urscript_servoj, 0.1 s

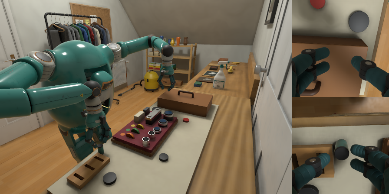R joints 65 72 -64 136 77 -85 -13, 311 -217 75, 0 -1 -100, -2 100 -1, 28, tips 0 -23 145, 12 22 146, -12 22 146. L joints 81 91 -71 121 -82 81 -131, 382 328 166, 0 0 -100, -100 -1 0, 30, tips 0 24 145, 12 -23 147, -12 -23 147. Torso joints 475. Base. Camera 775 -608 508, -47 80 -37, 87 50 -2
servoj([1.1313, 1.2570, -1.1194, 2.3723, 1.3485, -1.4818, -0.2248]) # right
rq_move(198) # right
set_thumb([0.000, -0.023, 0.145]) # right
set_index([0.012, 0.022, 0.146]) # right
set_middle([-0.012, 0.022, 0.146]) # right
servoj([1.4199, 1.5868, -1.2368, 2.1048, -1.4396, 1.4155, -2.2890]) # left
rq_move(193) # left
set_thumb([0.000, 0.024, 0.145]) # left
set_index([0.012, -0.023, 0.147]) # left
set_middle([-0.012, -0.023, 0.147]) # left
set_torso([0.475])
set_base([0.000, 0.000, 0.0000])

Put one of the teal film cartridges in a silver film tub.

servoj([1.1029, 1.2418, -1.1394, 2.3587, 1.3022, -1.4643, -0.2274]) # right
rq_move(193) # right
set_thumb([0.000, -0.025, 0.145]) # right
set_index([0.012, 0.024, 0.146]) # right
set_middle([-0.012, 0.023, 0.146]) # right
servoj([1.4197, 1.5876, -1.2367, 2.1053, -1.4393, 1.4151, -2.2892]) # left
set_base([0.000, 0.000, 0.0001])
